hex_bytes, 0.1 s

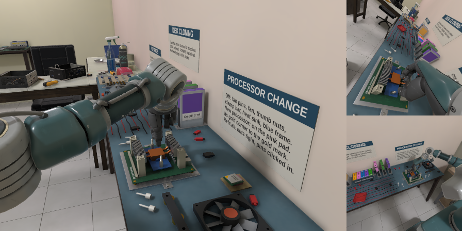R -47 322 615, 0 100 4, -11 -4 99, 23, tips 15 28 124, 24 66 125, 7 66 125, -10 40 66, -22 39 60. Base. Camera 429, 0 38 92, 100 1 0

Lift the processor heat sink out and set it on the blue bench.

8098808117F9809758C40800800800800800800800800800800800800800800800800800800
